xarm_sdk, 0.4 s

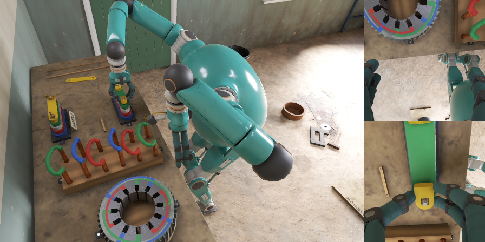R 412 -82 126, 0 0 -100, -99 -15 0, 22, tips 0 -20 145, 12 20 146, -12 19 146. L 269 357 271, 0 0 -100, 0 -100 0, 126, tips 0 75 145, 12 -74 147, -12 -74 147. Base. Camera 391 832 846, -20 -69 -70, -97 25 3
right.set_servo_cartesian([411.7, -81.5, 126.2, -179.9, -0.2, -81.2])
right.set_gripper_position(151)
right.move_thumb(0.0, -20.1, 144.8)
right.move_index(11.5, 19.6, 146.1)
right.move_middle(-11.5, 19.3, 146.3)
left.set_servo_cartesian([268.8, 356.9, 271.1, 180.0, 0.0, 0.0])
left.set_gripper_position(850)
left.move_thumb(0.0, 75.1, 145.4)
left.move_index(11.5, -74.1, 146.5)
left.move_middle(-11.5, -74.1, 146.5)
base.move(0.0, 0.0, 0.0)

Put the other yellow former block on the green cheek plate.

right.set_servo_cartesian([411.7, -81.6, 118.4, -179.9, -0.2, -81.2])
right.set_gripper_position(51)
right.move_thumb(0.0, -5.5, 139.3)
right.move_index(11.5, 8.9, 142.7)
right.move_middle(-11.5, 6.9, 142.5)
left.set_servo_cartesian([268.7, 356.9, 271.1, 180.0, 0.0, 0.0])
